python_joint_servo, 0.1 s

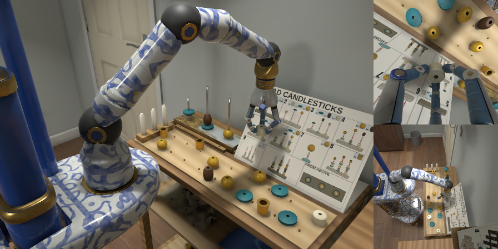R joints 40 37 28 87 -19 61 -100, 541 -183 173, 0 0 -100, -4 100 0, 32, tips 0 -24 146, 21 12 146, -21 12 147. Torso joints 501. Base. Camera -252 -702 688, 58 66 -47, 74 -67 -4
arm.servo_j([0.691, 0.637, 0.482, 1.524, -0.326, 1.057, -1.741])
arm.gripper.move(0.032)
arm.move_thumb(0.000, -0.024, 0.146)
arm.move_index(0.021, 0.012, 0.146)
arm.move_middle(-0.021, 0.012, 0.147)
torso.move(0.501)
base.move(0.000, 0.000, 0.000)

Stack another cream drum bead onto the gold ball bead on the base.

arm.servo_j([0.590, 0.606, 0.478, 1.493, -0.299, 1.117, -1.578])
arm.gripper.move(0.017)
arm.move_thumb(0.000, -0.016, 0.143)
arm.move_index(0.009, 0.005, 0.141)
arm.move_middle(-0.009, 0.005, 0.141)
